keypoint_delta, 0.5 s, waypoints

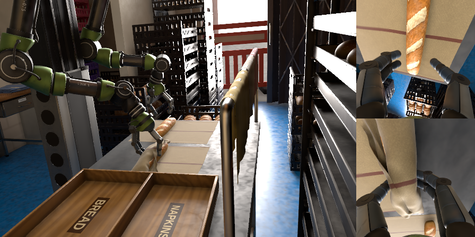R -157 432 1038, -2 100 0, -96 -2 28, 42, tips 0 -53 145, 12 6 147, -12 6 147. L -107 383 1417, 20 98 -6, -94 21 27, 60, tips 0 39 145, 12 -38 147, -12 -38 146. Base. Camera 470, -2 29 96, 100 8 0

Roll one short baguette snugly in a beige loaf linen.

R548496486414502527448475517t500513500i500491496m500491496 L500500500496501501504499499t500500499i500500500m500500500 B500500500
